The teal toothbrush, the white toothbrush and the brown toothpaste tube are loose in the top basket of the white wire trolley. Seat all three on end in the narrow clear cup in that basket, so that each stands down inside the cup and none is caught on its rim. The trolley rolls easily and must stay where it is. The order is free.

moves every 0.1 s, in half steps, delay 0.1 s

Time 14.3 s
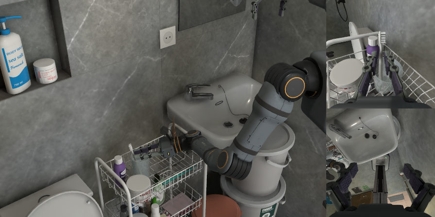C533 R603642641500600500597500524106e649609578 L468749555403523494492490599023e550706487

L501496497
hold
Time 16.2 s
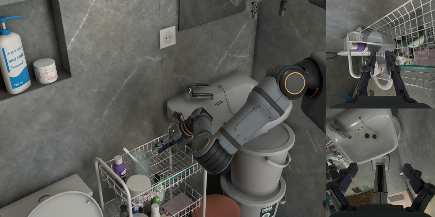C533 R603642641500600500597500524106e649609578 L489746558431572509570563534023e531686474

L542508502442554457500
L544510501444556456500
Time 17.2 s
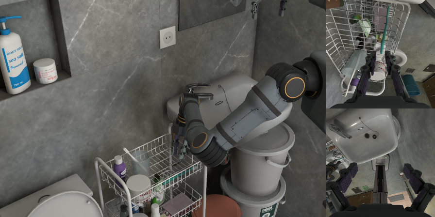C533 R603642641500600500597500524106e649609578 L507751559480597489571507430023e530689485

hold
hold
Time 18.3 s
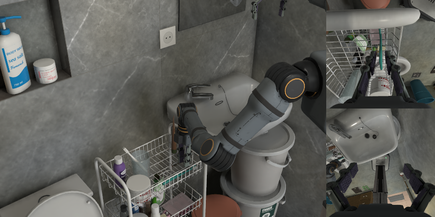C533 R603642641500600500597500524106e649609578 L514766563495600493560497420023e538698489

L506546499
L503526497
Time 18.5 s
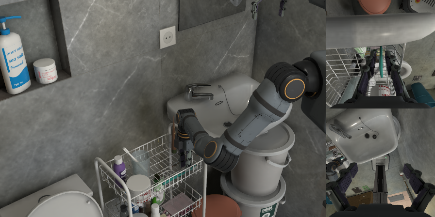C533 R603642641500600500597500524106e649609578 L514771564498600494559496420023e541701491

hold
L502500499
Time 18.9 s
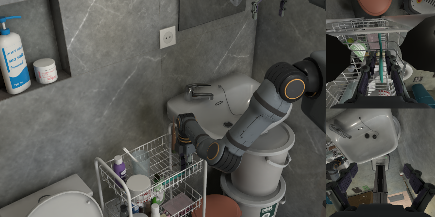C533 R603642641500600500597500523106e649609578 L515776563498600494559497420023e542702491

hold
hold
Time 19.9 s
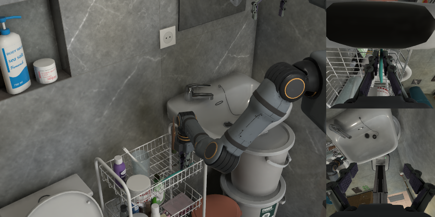C533 R603643641500600500597500524106e649609578 L512772565493600499567504426011e540700489

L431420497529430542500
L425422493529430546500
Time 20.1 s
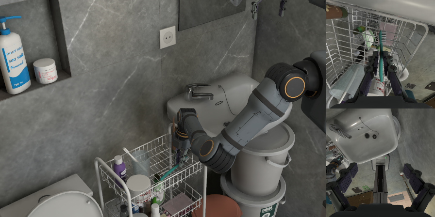C533 R603642641500600500597500524106e649609578 L508767565486599504576513437011e536695485

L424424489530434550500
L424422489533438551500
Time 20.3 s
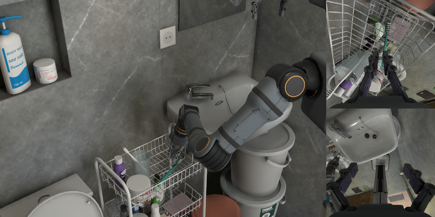C533 R603642641500600500597500524106e649609578 L500759564468594508586533461008e532690481

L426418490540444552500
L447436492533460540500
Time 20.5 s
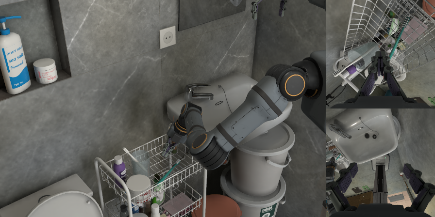C533 R603643641500600500597500524106e649609578 L493752564452587510585549481000e529686479

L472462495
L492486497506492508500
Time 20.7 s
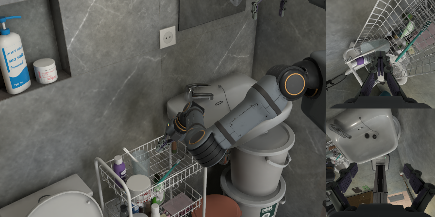C533 R603642641500600500597500523106e649609578 L489747563441579512580560496000e527682477

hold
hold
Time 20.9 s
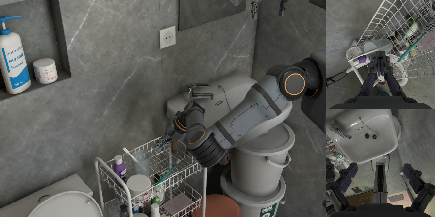C533 R603642641500600500597500523106e649609578 L488746563439578512579562498000e527682477

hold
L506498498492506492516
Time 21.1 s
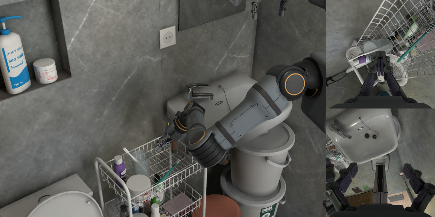C533 R603643641500600500597500524106e649609578 L488746563439578512579562498000e527683477

L510500498482510484528
L517502499468518472500
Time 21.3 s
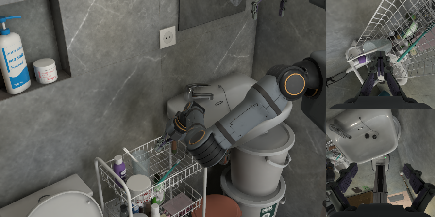C533 R603642641500600500597500524106e649609578 L488746563441580511580560495000e527682477

L527508502461522465500
L536512502458528457500
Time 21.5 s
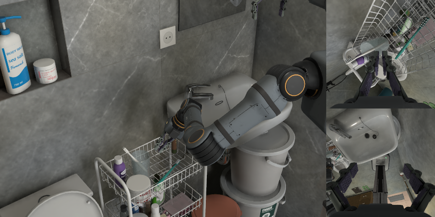C533 R603642641500600500597500524106e649609578 L489747563448585506584552486013e526682479

L538516503458532453500
L538518501460534452500
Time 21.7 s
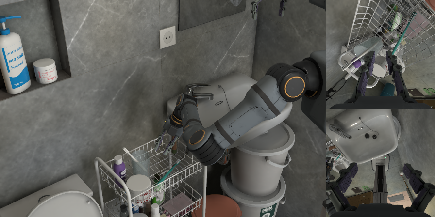C533 R603642641500600500597500524106e649609578 L492748563460592498588538473028e527686483

L533518501464534452500
L526518500472530460500
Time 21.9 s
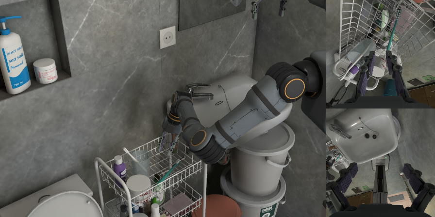C533 R603642641500600500597500524106e649609578 L495750564473596490589521460028e529689488

L517514499478522470500
L510508498488514483500
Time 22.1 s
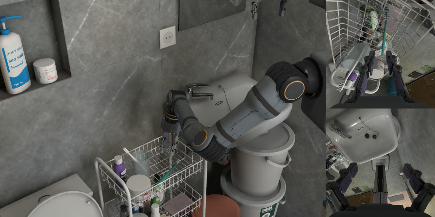C533 R603642641500600500597500524106e649609578 L497751564482597485588509453028e531692494

hold
hold
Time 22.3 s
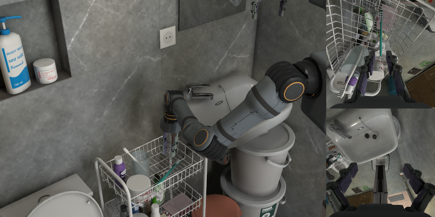C533 R603642642500600500597500524106e649609578 L498753564488598481585500448028e532694498

hold
hold
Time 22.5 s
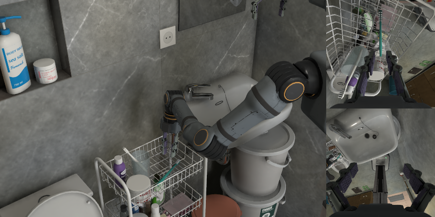C533 R603642641500600500597500524106e649609578 L498753564489598481585500447028e532694498

L504516505504500498500
L509538511509500496500
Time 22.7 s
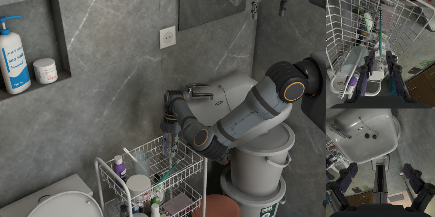C533 R603642641500600500597500524106e649609578 L498753564488598481585500447028e532694498

L516568522514500492500
L519584524518500490500
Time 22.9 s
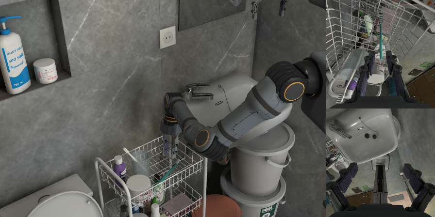C533 R603642641500600500597500524106e649609578 L498755565489598483585500447028e533695498

L517586519516502491500
L512578512
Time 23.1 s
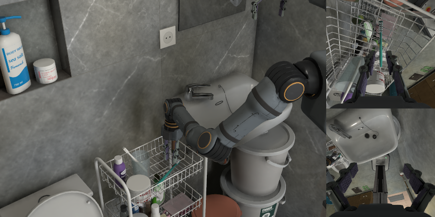C533 R603642641500600500597500524106e649609578 L500765568494599489585500447028e536697499

L506562504
L503546501
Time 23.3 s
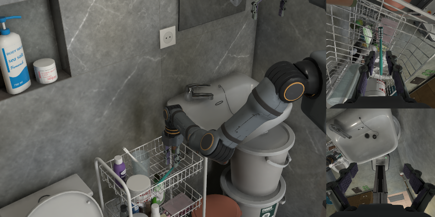C533 R603642641500600500597500524106e649609578 L501772569495599491585500447028e538699500

L502526499
hold
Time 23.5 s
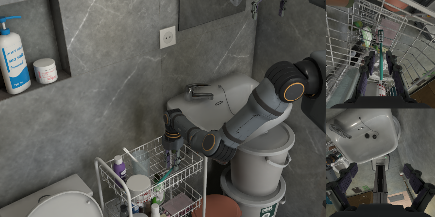C533 R603642641500600500597500524106e649609578 L501776569495600491585500447028e540700502

hold
L501496497502500499472
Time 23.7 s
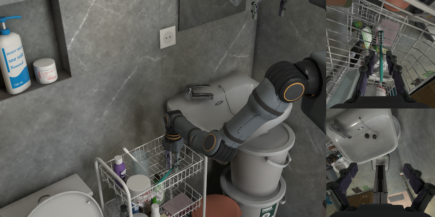C533 R603642641500600500597500524106e649609578 L501777569495600492584500446028e541701503

hold
hold
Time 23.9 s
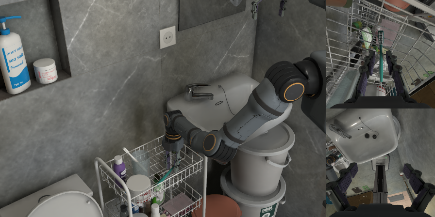C533 R603642641500600500597500524106e649609578 L501777569495600492584500446025e540701503

hold
hold
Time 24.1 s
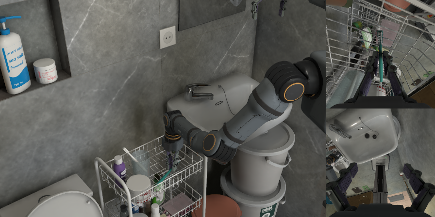C533 R603642641500600500597500524106e649609578 L501776569495600492584500446011e540701502

hold
hold
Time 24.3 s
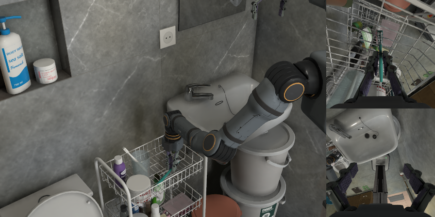C533 R603642641500600500597500524106e649609578 L501776569495600492584500446010e540701502

hold
L494474502507488506500
L485450506514474513500
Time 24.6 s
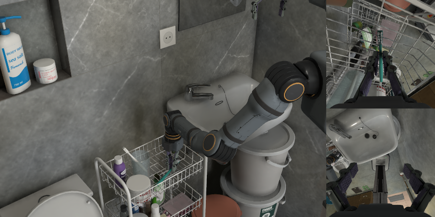C533 R603642641500600500597500524106e649609578 L501776569495600492584500446010e540701502

L474424511525456524500
L468412512531442532500
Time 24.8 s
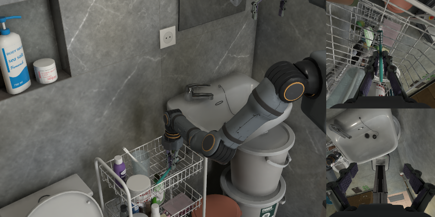C533 R603643642500600500597500524106e649609578 L499773569493600495587504452010e539700500

L465408509536434539500
L462408508540432542500
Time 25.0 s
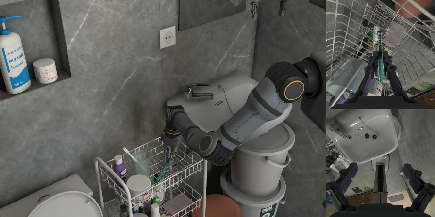C533 R603642641500600500597500524106e649609578 L497768570487599500592513462010e535697494

L463410505542434543500
L461410501543438545500
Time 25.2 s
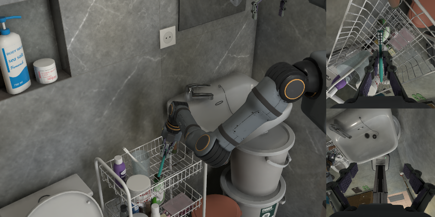C533 R603642641500600500597500524106e649609578 L493759571471595508595530489010e532693488

L461410500545440544500
L462408497548442545500
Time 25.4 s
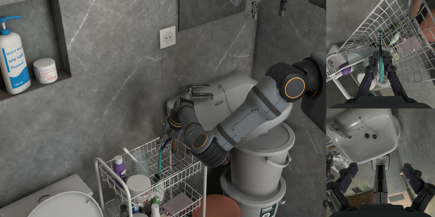C533 R603642641500600500597500524106e649609578 L491753572460591512592539506010e530689484

L461406495552446545500
L462408492556448544500
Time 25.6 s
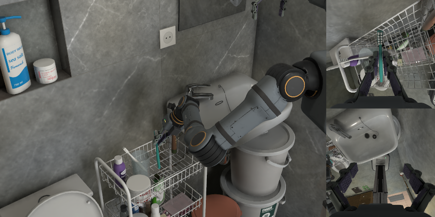C533 R603642641500600500597500523106e649609578 L487743572443581516580550532010e528686482

L459410491559452542500
L458414488565454540500
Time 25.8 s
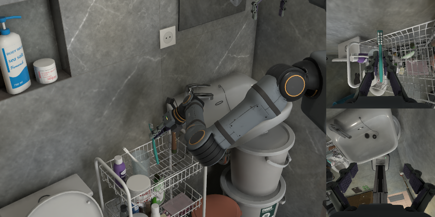C533 R603642641500600500597500523106e649609578 L483736571431570519567553552010e527684480

L452422486570454537500
L449432483576456535500
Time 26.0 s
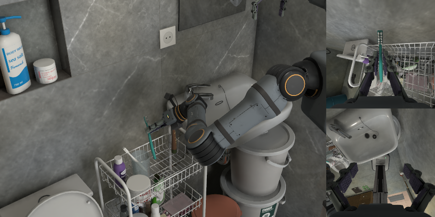C533 R603642641500600500597500524106e649609578 L480728571421557520553548570010e526682479

L447450477578456530500
L451470471576458526500
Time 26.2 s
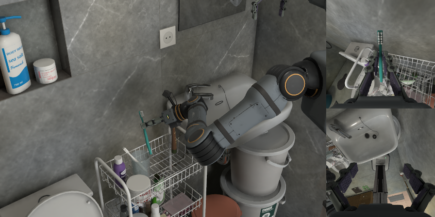C533 R603642641500600500597500524106e649609578 L475722570413545521538536585010e526682478

L465492469565462520500
L484506472548468516500
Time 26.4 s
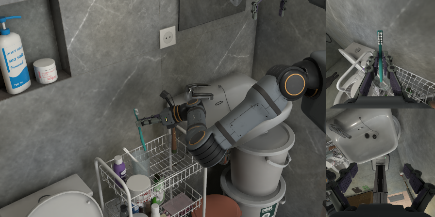C533 R603642641500600500597500524106e649609578 L471719568407533518525517595010e528684478

L496508480528480510500
hold
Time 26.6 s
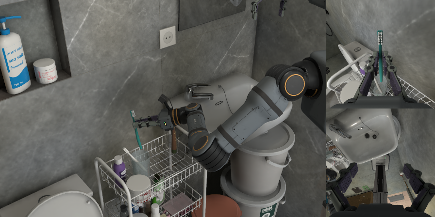C533 R603642641500600500597500524106e649609578 L469719566405527515517504598010e532689478

hold
hold
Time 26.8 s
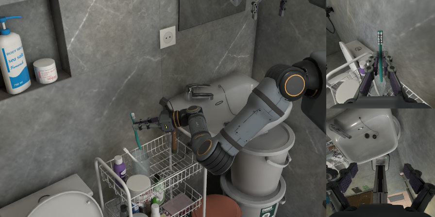C533 R603642641500600500597500524106e649609578 L468720565403523511511497599010e534692479

hold
L503518497
L503540497
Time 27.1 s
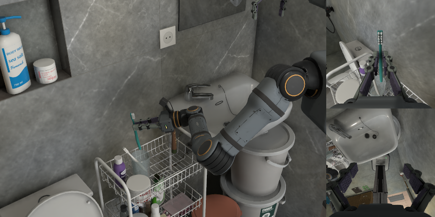C533 R603642641500600500597500523106e649609578 L468720565403523511511496599010e534692479

L503566497498500501500
L501580497
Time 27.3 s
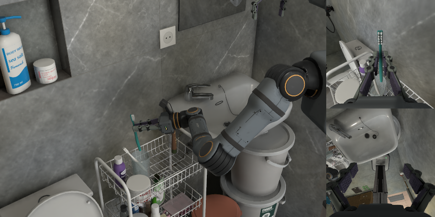C533 R603642641500600500597500523106e649609578 L468722564403523511510497599010e536694479

L503590497
L504588498
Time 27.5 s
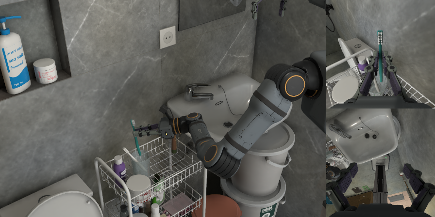C533 R603642641500600500597500524106e649609578 L468730564403523511510497599010e541698481

L506574498
L504558498
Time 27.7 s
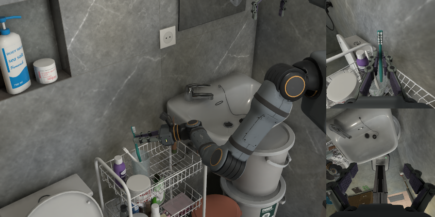C533 R603642641500600500597500524106e649609578 L468736564403522510510497599010e545702483

L503544497
L501534497500500500516
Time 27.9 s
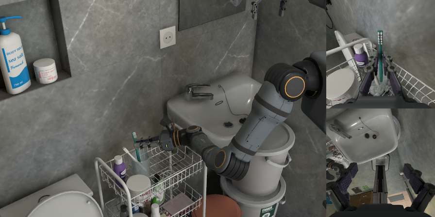C533 R603642641500600500597500524106e649609578 L468744564403522511510497599010e548705485

L504520498
hold
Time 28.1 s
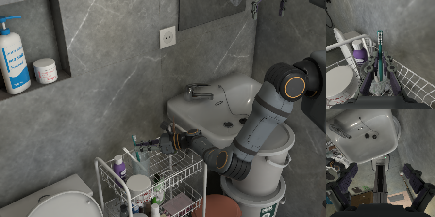C533 R603642641500600500597500523106e649609578 L468747564403522511511497599010e550706486

hold
hold
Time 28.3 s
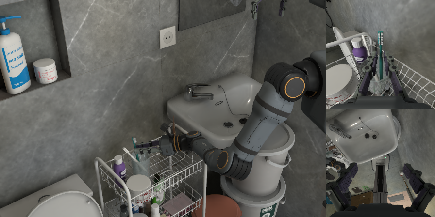C533 R603642641500600500597500523106e649609578 L468749564403522511510498599022e551706487

hold
hold
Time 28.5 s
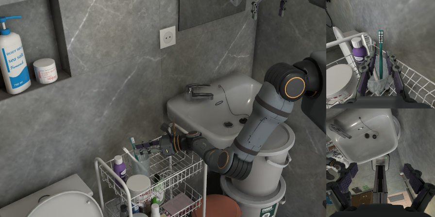C533 R603642641500600500597500524106e649609578 L468749564403522511510498599026e551706487

hold
L518482497
L536466498499500498516
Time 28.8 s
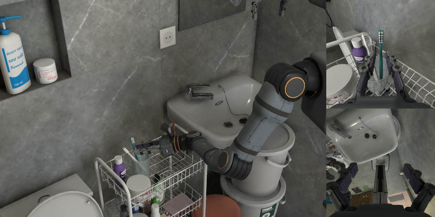C533 R603642641500600500597500524106e649609578 L468749564403523511510498599026e551706487

L556442509496502486500
L566428526494504472525
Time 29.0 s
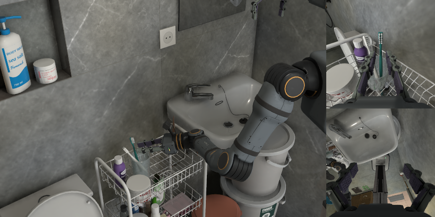C533 R603643641500600500597500524106e649609578 L472746564403523511511498599029e551706485

L571420548491506454500
L573422564489508444500
